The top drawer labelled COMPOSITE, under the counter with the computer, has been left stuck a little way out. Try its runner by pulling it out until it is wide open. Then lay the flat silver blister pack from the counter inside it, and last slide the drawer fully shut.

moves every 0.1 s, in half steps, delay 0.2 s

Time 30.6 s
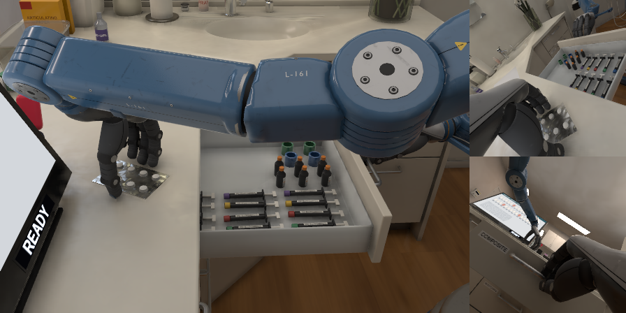C533 R579642467420557483444418488000t522557677i531578679m505576677r482576673l461576655e731612550 L456619419500600501459501409084t521486677i530381678m506381678r482380673l461377655e545554363

Lm500499500
hold
hold
L504508500t500497500i500503500m500503500r500503500l500503500
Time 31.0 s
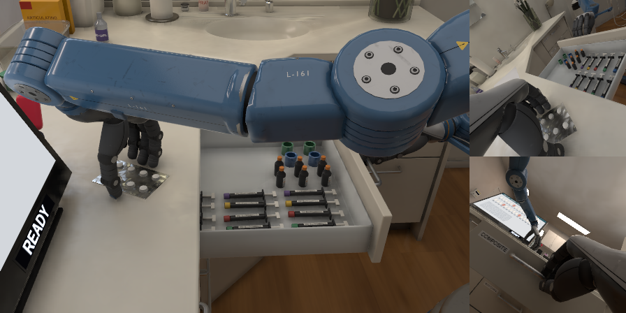C533 R579642467420557483444418488000t522557677i531578679m505576677r482576673l461576655e731612550 L456619419500600501459501409084t521486677i530381678m506381678r482380673l461377655e544554364

L504504500500500500500t500495500i500505500m500505500r500505500l500505500
L504500500r500505500
Li500505500m500505500r500505500l500504500
L506498500t500495500i500505500m500505500r500505500l500505500
Lt500495500i500505500m500505500r500505500
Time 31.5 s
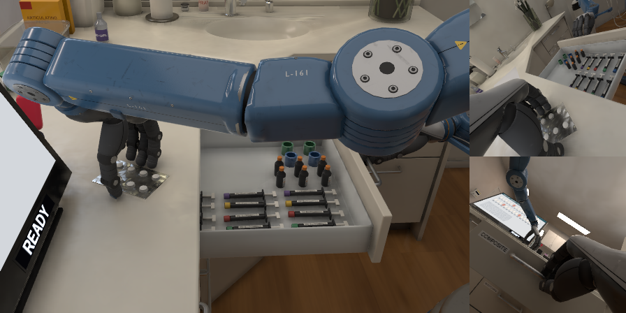C533 R579642467420557483444418488000t522557677i531578679m505576677r482576673l461576655e731612550 L455619419500600501459501409078t522484677i530384678m506386678r482385673l461383655e544554364

Lt500495500i500505500m500505500r500505500l500505500
Lt500496500i500505500m500505500r500505500l500505500
Lt500496500i500505500m500505500r500505500l500505500
Lt500495500i500505500m500505500r500505500l500505500
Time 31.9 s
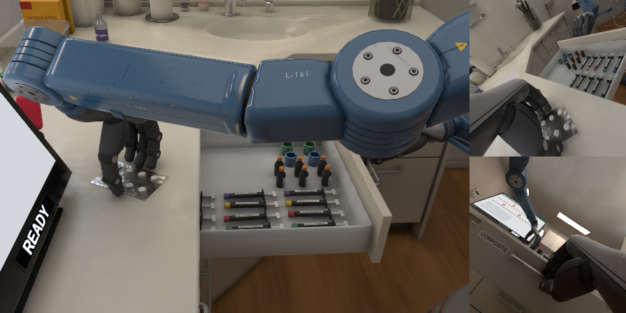C533 R579642467420557483444418488000t522557677i531578679m505576677r482576673l461576655e731612550 L456619419500600501459501409066t522479677i530389678m506393678r482392673l461390655e544554363

Lt500495500i500506500m500505500r500505500l500505500
Lt500495500i500506500m500505500r500505500l500505500
L504500500t499500500i500506500m499500500r500505500l500505500
Li500506500r500505500l500505500
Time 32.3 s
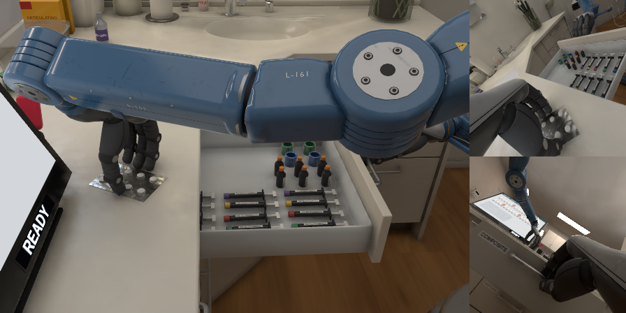C533 R579642467420557483444418488000t522557677i531578679m505576677r482576673l461576655e731612550 L456619419500600501459501409059t522476677i530395678m506397678r482398673l461395655e544554363

Li500506500r500505500l500505500
L504498500i500506500r500505500l500505500
Li500506500m501500500r500505500l500505500
Lt501495499i500502499m501501499r499500500l501500500
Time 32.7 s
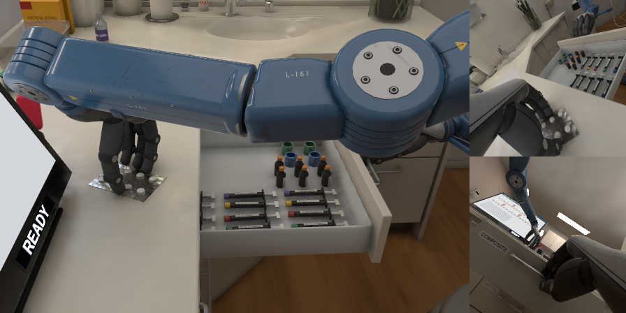C533 R579642467420557483444418488000t522557677i531578679m505576677r482576673l461576655e731612550 L456619419500600501459501409057t521477677i530402679m505396678r483405673l461403655e544554364

Lt501489499i500504499m500502500r500498500
Lt501484498i500506498m500503499
Lt501484498i499508498m500503499l500499500
L506494500m500504499
L506486500
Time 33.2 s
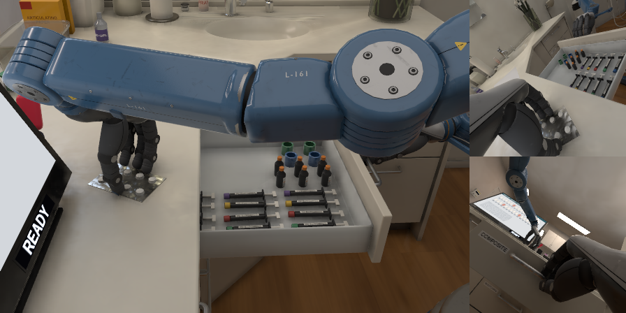C533 R579642467420557483444418488000t522557677i531578679m505576677r482576673l461576655e731612550 L455619419500600501459501409056t520477677i530401678m506397678r482405673l461403655e544554364

L506474500
L516462511500496500500
L529454527500492500500
L548462548500488500500
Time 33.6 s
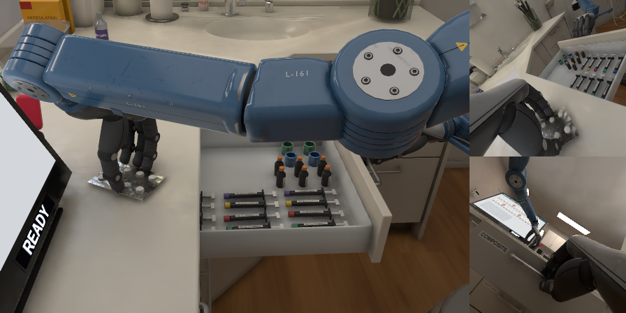C533 R579642467420557483444418488000t522557677i531578679m505576677r482576673l461576655e731612550 L456616419500600501459501409056t520476677i530401678m506396678r482405673l461403655e545554361

L565476569502484500500
L577490579502482500500
L579494583502480500500
L579496583504480498500e519522475
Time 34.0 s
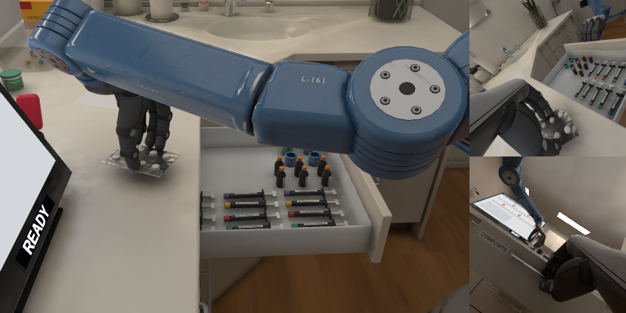C533 R579642467420557483444418488000t522557677i531578679m505576677r482576673l461576655e731612550 L463610428500600500466500406056t520476677i530401678m505396678r482405673l461402655e548557354

L577498581504480498500
L577498581504480498500
L579498581504480500500
L579496583504480500500
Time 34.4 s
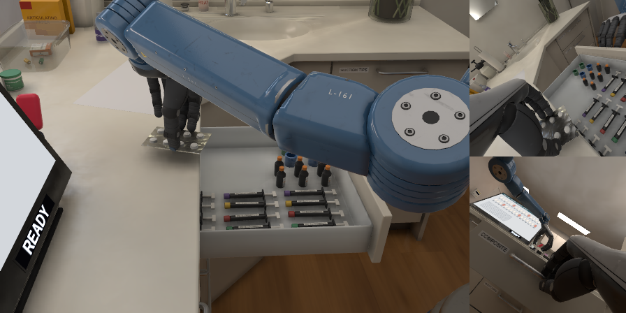C533 R579642467420557483444418488000t522557677i531578679m505576677r482576673l461576655e731611550 L478610444500600500480500402056t520476677i530401678m505396678r482405673l461402655e553561347

L579496583502480500500
L579502583502482498500
L575510581502482500500
L565534569502484500500
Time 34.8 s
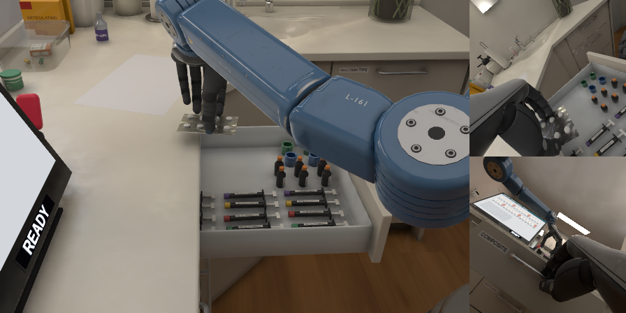C533 R579642467420557483444418488000t522557677i531578679m505576677r482576673l461576655e731612550 L495610463500600500496500400056t520476677i530401678m505396678r482405673l461402655e555567347

L554562556504488500500
L535590533502492500500
L517602515
L506608500
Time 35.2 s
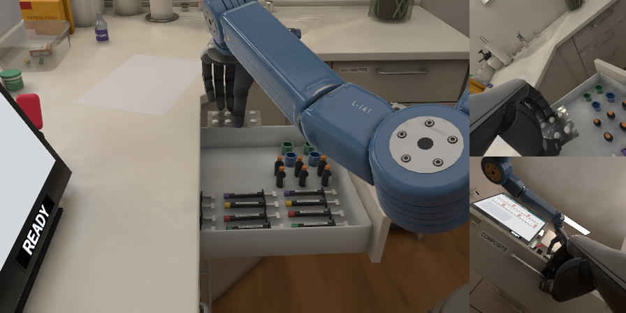C533 R579642467420557483444418488000t522557677i531578679m505576677r482576673l461576655e731612550 L506619477500600500506500400056t520476677i530401678m505396678r482405673l461402655e558574351

L502608498
L504596498502500502500
L504578498e514526511
L502554498
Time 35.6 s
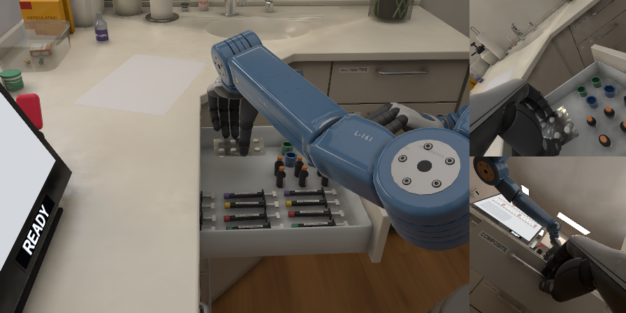C533 R579642467420557483444418488000t522557677i531578679m505576677r482576673l461576655e731612550 L507638478501600500507500400056t520476677i530401678m505396678r482405673l461402655e561580352

L500536498
L502516498
L504506498
hold
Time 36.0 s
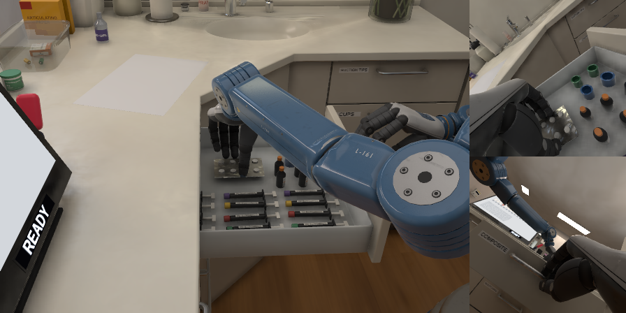C533 R579642467420557483444418488000t522557677i531578679m505576677r482576673l461576655e731612550 L507651478500600501507501400056t520476677i530401678m505396678r482405673l461402655e563584353

hold
hold
L502500500
L502506500
L502508500
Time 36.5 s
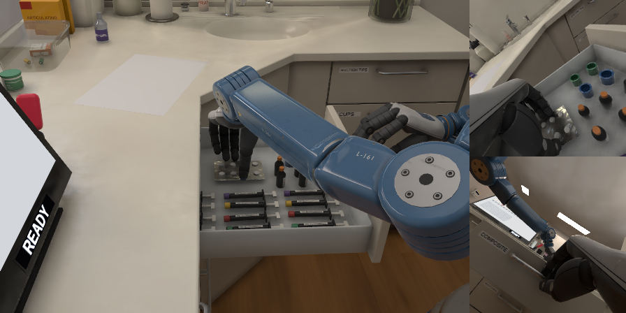C533 R579642467420557483444418488000t522557677i531578679m505576677r482576673l461576655e731612550 L507652478500600501507501400056t520476677i530401678m505396678r482405673l461402655e564584353

L502510500
L502508500
L504510500
R502498500 L504496500
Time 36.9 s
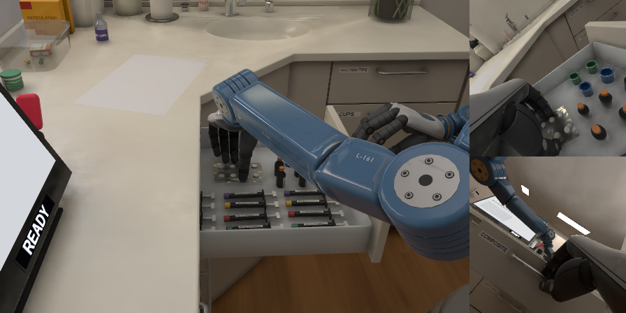C533 R579642467420557483444418488000t522557677i531578679m505576677r482576673l461576655e731612550 L507654478500600501507501400056t520476677i530401678m506396678r482405673l461402655e564585354

hold
hold
L502498498
hold
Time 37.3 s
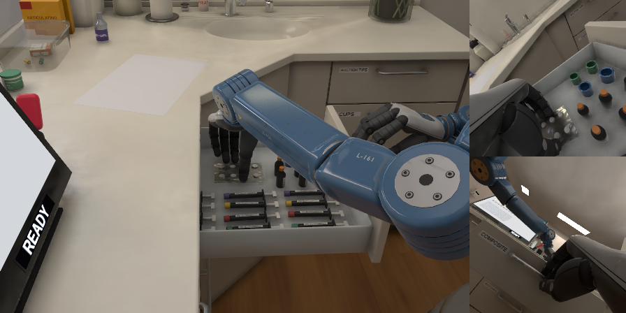C533 R579642467420557483444418488000t522557677i531578678m505576677r482576672l461576655e731612550 L507654478500600501507501400056t519476677i529401678m505396678r482405673l461402655e564585354

hold
R504496500t501515495i499492497m500497499r500498499 L502496500t502486498i500506499m500503499r500499500l500498500
R504494500t500499500i500499500m500499500r500499500 L502494500t502493499i500498499m500498499r500492500l499492500
Ri500501500m500501500r500501500l500501500 Lt502500500i500490500m500494500r500486500l500485500
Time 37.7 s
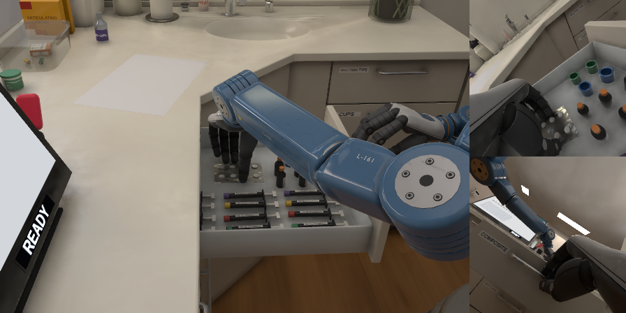C533 R579642467420557483444418488000t522557677i531578679m505576677r482576673l461576655e731612550 L507654478500600501507501400056t520476677i529401678m505396678r482405673l461402655e564585354

Lt501504500i500488500m500493500r500486500l500486500
Rt500501500i500501500m500502500r500502500l500502500 Lt501506500i500490500m500494500r500491500l500491500
Ri500501500r500502500l500502500 L504494500t500503500i500496500m500497500r500496500
R502498500t500497499i500505500m500505500r500505500l500506500 L504486500
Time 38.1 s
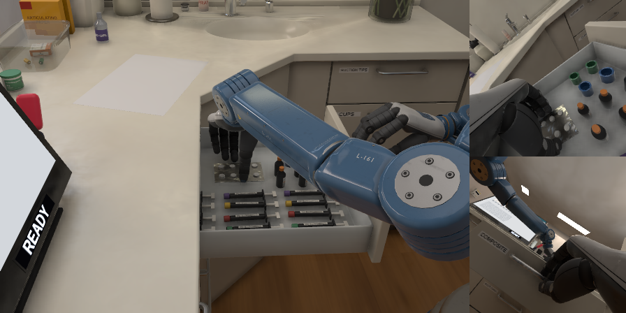C533 R579642467420557483444418488004t521553677i531580679m505577677r482577673l461576655e731612550 L507654478500600501507501400066t521477676i530390678m505390678r482390673l461387655e564585354

R504496500t500492498i500508499m500508500r500509500l500507499 L502472500
R518486503t500487498i499509499m500511500r500511500l500514500 L500450500
R532478505t500488500i499509500m500511501r500511500l500513500 L502432500
R544482506t500493501m500507500r500508500l500511500 L502412500
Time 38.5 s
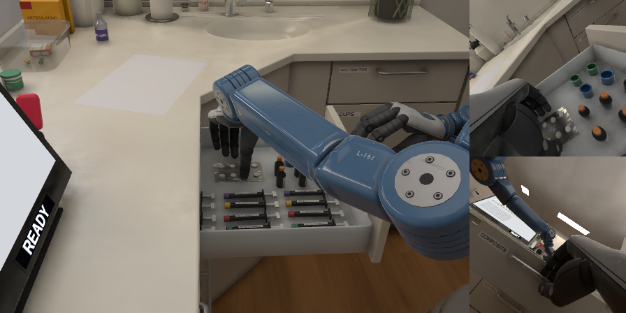C533 R579641467420557483444418488020t521546676i530588678m505586677r482586673l461586655e732611550 L507649478500600501507501400070t521479676i530388678m505388678r482388673l461385655e563583353

R546490502t500498501 L502398500
R546506500 L502390502
R538520497t500501500e524498503 L504392500500500500500
R522534499 L510394496504500506500
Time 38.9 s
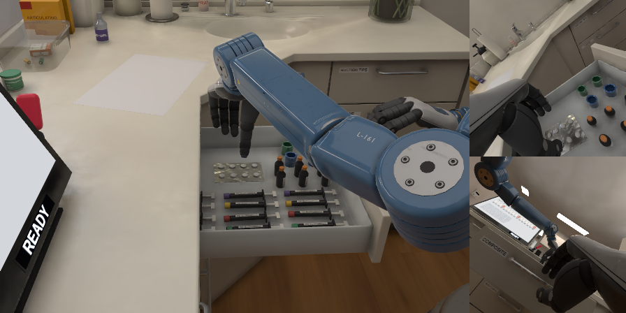C533 R588639468420557483444418488033t521539677i530593678m505593677r482594673l461597655e739610552 L507630478499600501507501400070t521479676i530388678m505388678r482388673l461385655e560577351

R506540498 L516396491508500512500
R496534498 L525404485513500521500
R496526498 L531414481517500525500
L537430477519502527500
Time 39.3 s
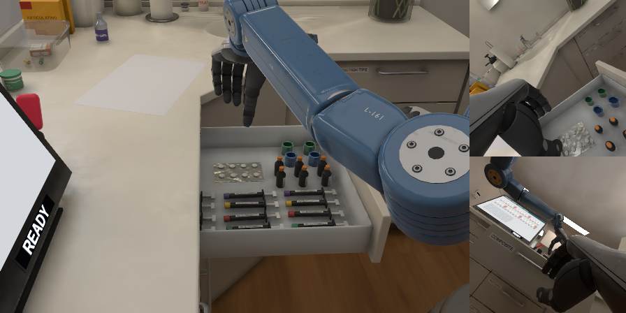C533 R590646468420557483444418488032t521540677i530593678m505593677r482594673l461597655e741611552 L509612477493600505507505400070t521479676i530388678m505388678r482388673l461385655e558572346

R502504500 L537440479519502527500
L533456483515502523500
L524468489511500516500
L512484494506500510500
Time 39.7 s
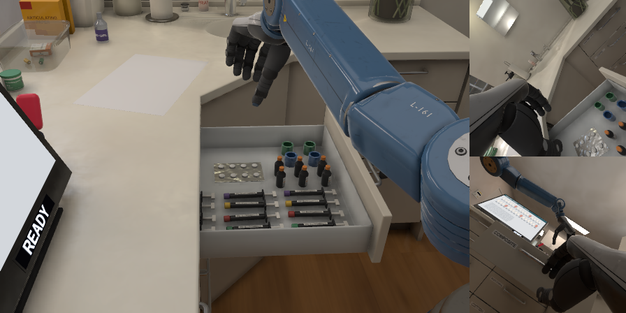C533 R590648468420557483444418488032t521540677i530593678m505593677r482594673l461597655e740612551 L515598473473595517505519402070t521479676i530388678m505388678r482388673l461385655e562564332

hold
L502498500500502500500
hold
hold
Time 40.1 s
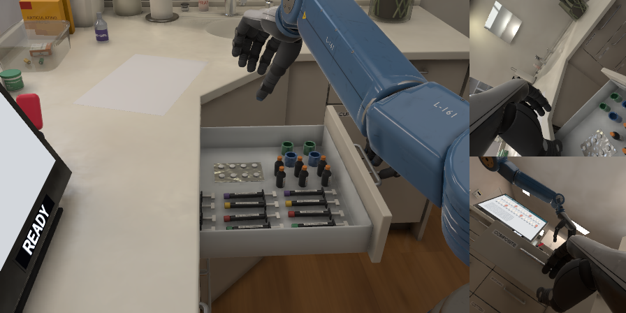C533 R590648468420557483444418488032t521540677i530593678m505593677r482594673l461597655e740612551 L516595472468592521503523403070t521479676i530388678m505388678r482388673l461385655e564562326

hold
L504498500
hold
L504500500
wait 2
L502498500
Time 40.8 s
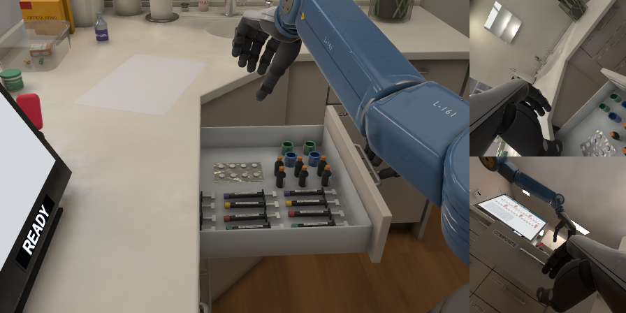C533 R590648468420557483444418488032t521540677i530593678m505593677r482594673l461597655e740612551 L516595472468592521503523403070t521479676i530388678m505388678r482388673l461385655e564561326

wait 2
R490498500
R478498499
R464498499
R456498498
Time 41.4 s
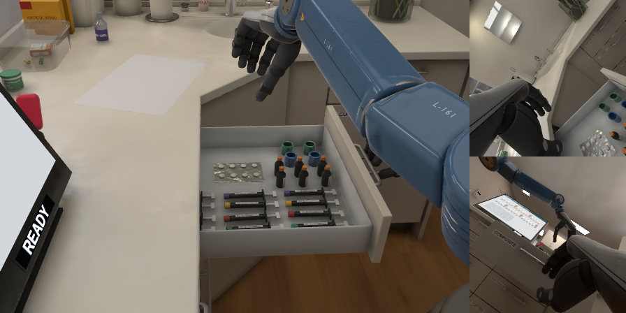C533 R589649468420557483444418488032t521540677i530593678m505593677r482594673l461597655e739612550 L516596472468592521503523403070t521479676i530388678m505388678r482388673l461385655e564561326

R438498500m500502502
R424498499e428504487
R408498496m500504502
R396498496
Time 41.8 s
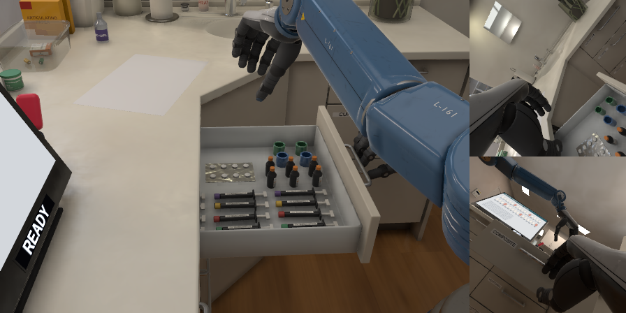C533 R580648467419557483444418489031t521540677i530593678m505591677r482593672l461597655e732613548 L516596472468592521503523403070t521479676i530388678m505388678r482388673l461385655e564562326

R392498496
R392498496m500505502
R392496496e401492470
R392496496m500505502e399486470
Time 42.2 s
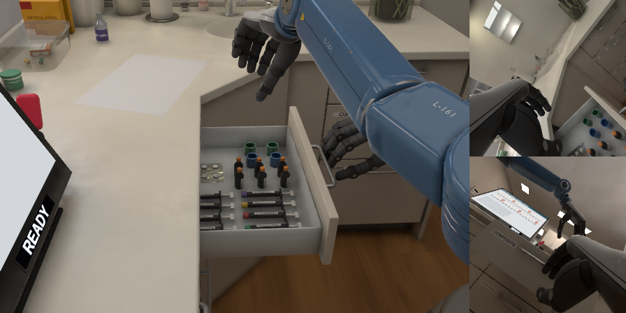C533 R560649466419557483444418489031t521540677i530593678m506591677r482594672l461597655e716614543 L516596472468592521503523403070t521479676i530388678m505388678r482388673l461385655e564561326

R394496496m500506502e399482466
R394496496e399478462
R394496496
R394496494m500506502
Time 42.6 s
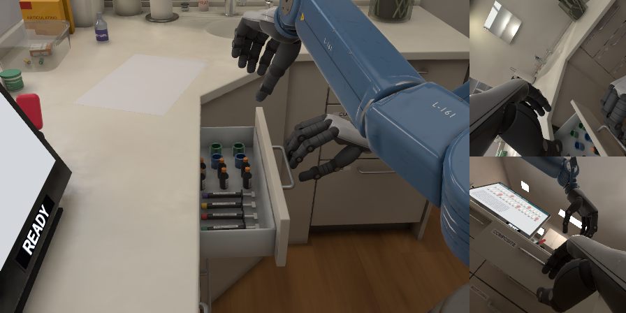C533 R536648464420557483444418489031t521540677i530593678m506592678r482594672l461597655e691611534 L516596472468592521503523403070t521479676i530388678m505388678r482388673l461385655e564561326

R400496494m500507502
R408496496
R418496497
R428494497
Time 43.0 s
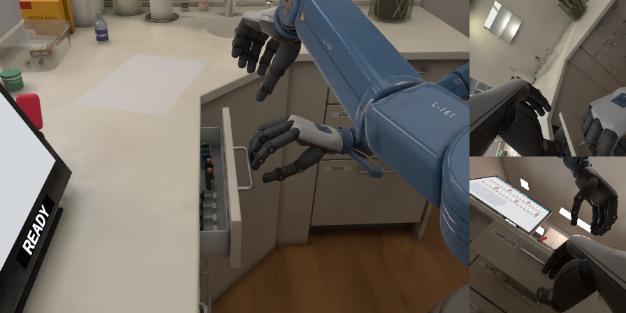C533 R517648463420557482444418489032t521540677i530593678m506592678r482594673l461597655e676606528 L516596472468592521503523403070t521479676i530388678m505388678r482388673l461385655e564561326

R440494498
R450496498
R460496500
R468496501m500505501
